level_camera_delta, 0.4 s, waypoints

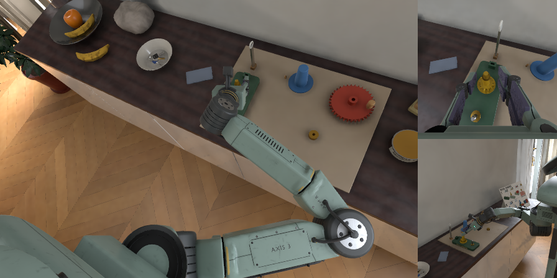R -67 708 443, 12 67 73, 99 0 -16, 44. Base. Camera 816, -20 92 35, 98 21 0

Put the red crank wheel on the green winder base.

R570475483479476497500 B500500500
